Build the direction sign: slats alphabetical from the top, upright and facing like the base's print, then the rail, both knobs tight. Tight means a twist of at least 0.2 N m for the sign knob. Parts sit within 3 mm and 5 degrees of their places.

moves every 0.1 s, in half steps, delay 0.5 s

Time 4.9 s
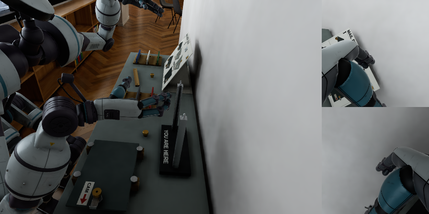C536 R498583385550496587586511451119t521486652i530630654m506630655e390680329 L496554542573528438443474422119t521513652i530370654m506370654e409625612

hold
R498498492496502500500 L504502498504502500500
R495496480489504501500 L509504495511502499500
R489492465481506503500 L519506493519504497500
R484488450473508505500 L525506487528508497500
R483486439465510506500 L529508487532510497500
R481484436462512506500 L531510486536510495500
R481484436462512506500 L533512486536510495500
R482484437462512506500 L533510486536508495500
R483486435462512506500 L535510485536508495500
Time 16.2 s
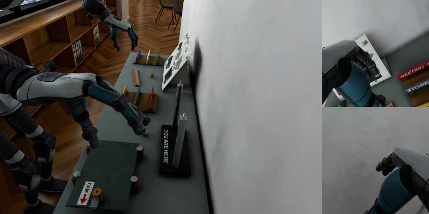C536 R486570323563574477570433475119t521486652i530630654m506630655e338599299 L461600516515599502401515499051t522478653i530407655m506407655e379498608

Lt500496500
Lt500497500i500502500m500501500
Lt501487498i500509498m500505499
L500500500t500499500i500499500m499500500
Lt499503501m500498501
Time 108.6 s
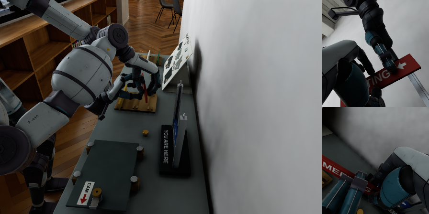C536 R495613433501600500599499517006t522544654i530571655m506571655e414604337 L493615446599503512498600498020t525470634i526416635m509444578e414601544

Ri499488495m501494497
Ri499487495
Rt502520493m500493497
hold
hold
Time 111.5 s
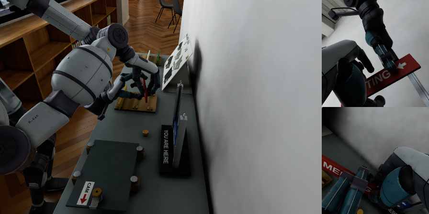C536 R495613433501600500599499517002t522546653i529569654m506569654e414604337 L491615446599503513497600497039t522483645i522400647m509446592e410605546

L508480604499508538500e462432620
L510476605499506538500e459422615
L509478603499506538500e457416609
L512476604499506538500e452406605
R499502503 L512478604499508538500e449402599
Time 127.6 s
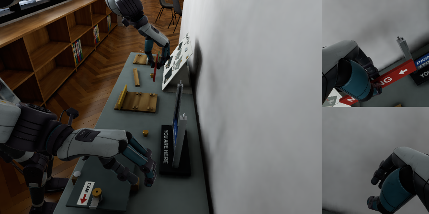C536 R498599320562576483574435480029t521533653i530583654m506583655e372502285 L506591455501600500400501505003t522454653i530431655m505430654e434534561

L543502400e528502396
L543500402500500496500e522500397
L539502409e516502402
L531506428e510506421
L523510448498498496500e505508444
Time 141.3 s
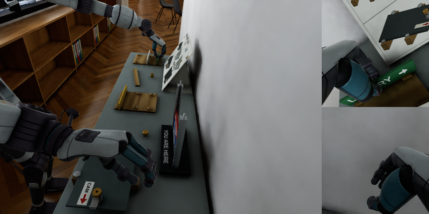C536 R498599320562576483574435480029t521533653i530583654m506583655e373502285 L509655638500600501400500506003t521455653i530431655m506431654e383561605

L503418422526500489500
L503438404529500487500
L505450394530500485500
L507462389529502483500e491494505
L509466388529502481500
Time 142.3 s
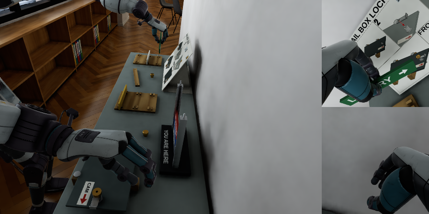C536 R498599319563576483574435480029t521533653i530583654m506583655e373502285 L511617611515593533401513508003t521455653i530432655m506431654e367541616

L509470390511504481500e540522477
L508472391504504485500e542522477
L507472394499504489500e544518476
L509468393495504491500e547514474
L509466393494504492500e548512471
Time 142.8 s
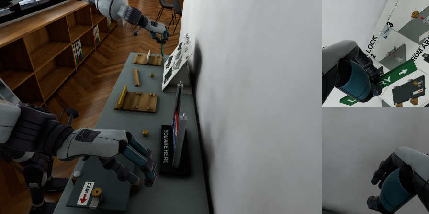C536 R498599320562576483574435480029t521533653i530583654m506583655e373502285 L513607580535577553406532515003t521455653i530432655m506431654e373548613

L509468393494504492500e552512469
L507468394492504493500e553514467
L509468393490504494500e554514464
L509468393490504494500e555512459
L509472393487504497500e558508455
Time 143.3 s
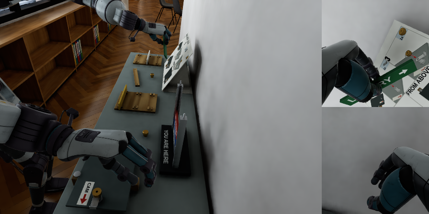C536 R498599320562576483574435480029t521533653i530583654m506583655e372502285 L516599552546572552411543518003t521455653i530432655m506431654e384553607

L509474393484504504500e559508452
L510476392479504511500e560504450
L512478391477504516500e562500446
L515480392474504520500e564496441
L514486390474504524500e564496436
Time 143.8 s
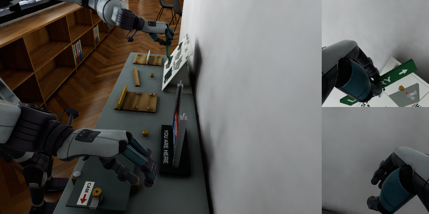C536 R498599320562576483574435480029t521533653i530583654m506583655e373502285 L518590524552573544415549518003t521455653i530432655m506431654e399556597

L515488392475502526500e563496430
L514490390478500527500e562496424
L514494390479500529500e560498418
L514496390480500528500e558498415
L514498390483500529500e555498409
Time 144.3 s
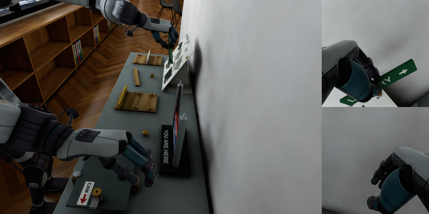C536 R498599320562576483574435480029t521533653i530583654m506583655e373502285 L521586496543586527410541511003t521455653i530432655m506431654e415556582

L514500390485500528500e552496404
L516498389488500524500t503487496e549494401
L513500388490500521500e543494400
L512500386495500512500e539494400
L510498387e531492401
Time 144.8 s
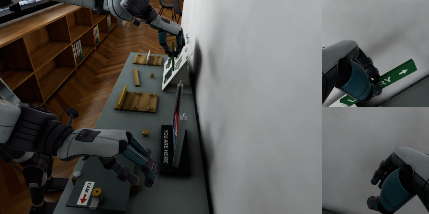C536 R498599320562576483574435480029t521533653i530583654m506583655e373502285 L523585469522597510402521506003t521455653i530432655m506431654e428555565

L509502388e526494402
L509500388e522492402
L509502393e518492403
L509506402e512490413
L508510427e510480439
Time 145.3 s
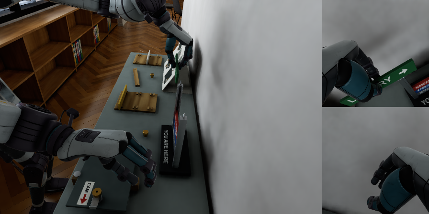C536 R498599320562576483574435480029t521533653i530583654m506583655e373502285 L526585437501600500400501505003t522455653i530432655m506431654e442553534

L506514450e508472462
L503516471e505474479
L503514479e504482485
L501508488e501490493
hold
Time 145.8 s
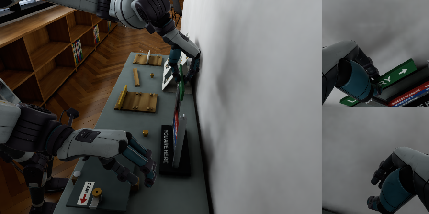C536 R498599319562576483574435480029t521533653i530583654m506583655e373502285 L528586410501600500400501505003t522455653i530432655m506431654e446550511

hold
hold
L499512503498500496500e500502509
L499522503496498496500e499500516
L499526503496498496500e500496513
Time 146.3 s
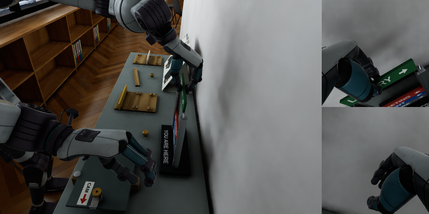C536 R498599320562576483574435480029t521533653i530583654m506583655e373502285 L529590403502600501400502505003t522455653i530432655m506431654e447546507

L501518502e502490508
L501516502e502494504
L500516500
L500510500
hold
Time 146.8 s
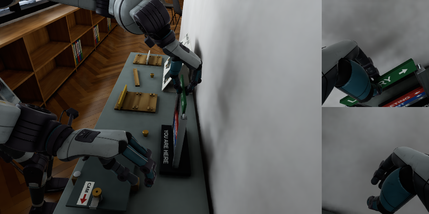C536 R498599320562576483574435480029t521533653i530583654m506583655e372502285 L529593403504600499400504504003t522455653i530432655m506431654e447546509

hold
hold
L500518500
L500538500
L500564500
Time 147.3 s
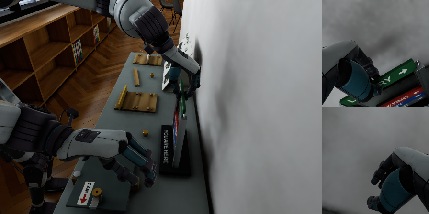C536 R498599319562576483574435480029t521533653i530583654m506583655e373502285 L529596403505600498400505504003t522455653i530432655m506431654e447545510

L500576500e493536495
L498588501e492540493
L500582500e492538493
L500568500
L500546500
L500528500t501487496i499510496
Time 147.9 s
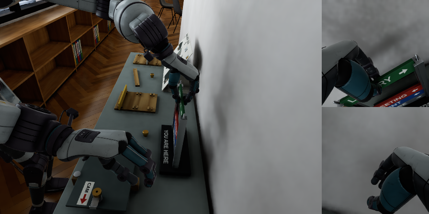C536 R498599320562576483574435480029t521533653i530583654m506583655e373502285 L529605403504600498400504504003t522455653i530432655m506431654e446552509

L498518501
L498510501
L500504500
hold
hold
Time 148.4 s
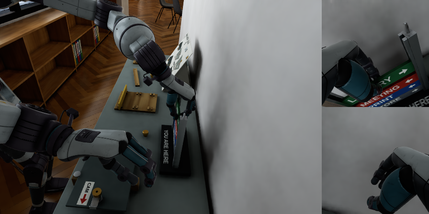C536 R498599319562576483574435480029t521533653i530583654m506583655e372502285 L529622403504600498400505504003t522455653i530432655m506431654e444559508

Lt501493498i500505498m500502499
Lt501500500i500501500m500501500
Lt500501500i500499500m500499500
hold
Lt500501500i500499500m500499500
Li500499500m500498500
Lt500505500i500495500m500495500
Lt500508500i500491500m500491500
Li500491500m500492500
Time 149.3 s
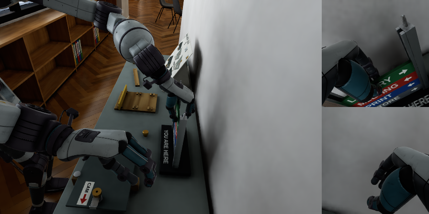C536 R498599320562576483574435480029t521533653i530583654m506583655e373502285 L529624403505600498400505504006t521456653i529431655m506430654e444560507

Lt500503500
hold
hold
hold
hold
